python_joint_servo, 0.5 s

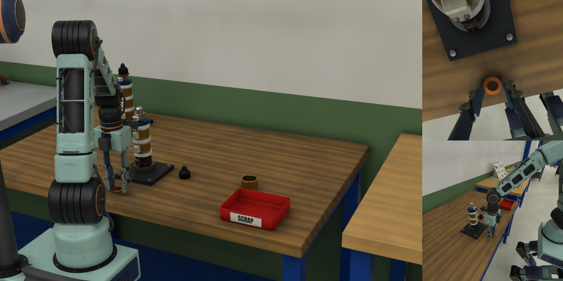R joints -21 17 3 117 -1 46 26, 405 165 29, 0 0 -100, -3 -100 0, 41. Torso joints 218. Base. Camera -905 -822 818, 82 42 -38, 44 -90 -4
arm.servo_j([-0.375, 0.290, 0.045, 2.049, -0.015, 0.806, 0.453])
arm.gripper.move(0.041)
torso.move(0.218)
base.move(0.000, 0.000, 0.000)

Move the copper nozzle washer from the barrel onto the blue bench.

arm.servo_j([-0.375, 0.301, 0.044, 2.059, -0.016, 0.784, 0.455])
arm.gripper.move(0.035)
